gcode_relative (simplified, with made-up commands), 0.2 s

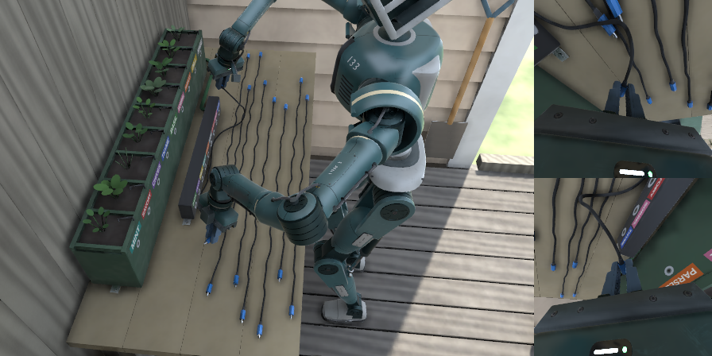R 528 -211 961, 27 -17 -95, 73 68 9, 11. L 457 351 887, 21 23 -95, -75 67 0, 12. Base. Camera 214 1028 1961, 8 -64 -76, -99 -12 -1

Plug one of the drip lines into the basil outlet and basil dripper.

T1 G91 G1 X2.5 Y41.5 Z2.8 A0.7 B-0.9 C8.3 S0.3
T2 G91 G1 X-3.7 Y-23.0 Z0.6 A0.1 B-0.2 C-8.2 S0.3
